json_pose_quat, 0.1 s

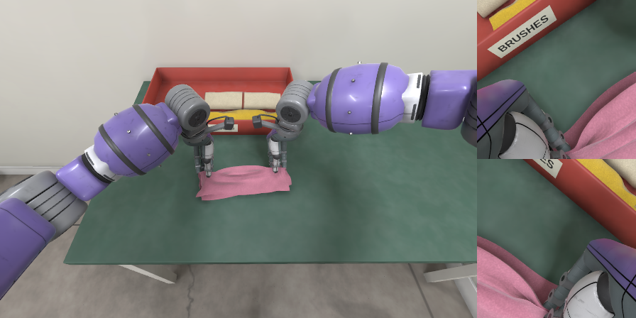R 475 -104 51, -50 -4 -86, 86 6 -50, 0, tips 15 37 124, 21 51 126, 3 52 126, -13 47 122. L 459 86 53, -50 -3 -86, -86 -6 50, 0, tips 16 -36 125, 21 -49 125, 3 -46 125, -13 -47 122. Base. Head 0 54. Camera 140 0 550, 59 0 -81, 0 -100 0
{"right": {"position": [0.475, -0.104, 0.051], "rotation": [0.177, -0.659, -0.705, 0.191], "gripper": 0.000, "thumb": [0.015, 0.037, 0.124], "index": [0.021, 0.051, 0.126], "middle": [0.003, 0.052, 0.126], "ring": [-0.013, 0.047, 0.122]}, "left": {"position": [0.459, 0.086, 0.053], "rotation": [0.190, 0.705, -0.660, -0.178], "gripper": 0.000, "thumb": [0.016, -0.036, 0.125], "index": [0.021, -0.049, 0.125], "middle": [0.003, -0.046, 0.125], "ring": [-0.013, -0.047, 0.122]}, "base": [0.000, 0.000, 0.000], "head": [0.001, 0.944]}

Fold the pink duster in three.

{"right": {"position": [0.473, -0.104, 0.053], "rotation": [0.208, -0.650, -0.697, 0.220], "thumb": [0.021, 0.076, 0.104], "index": [0.018, 0.026, 0.113], "middle": [0.005, 0.038, 0.119], "ring": [-0.012, 0.047, 0.122]}, "left": {"position": [0.458, 0.087, 0.054], "rotation": [0.224, 0.694, -0.651, -0.209], "thumb": [0.020, -0.075, 0.104], "index": [0.018, -0.025, 0.113], "middle": [0.005, -0.036, 0.119]}, "head": [-0.001, 0.944]}
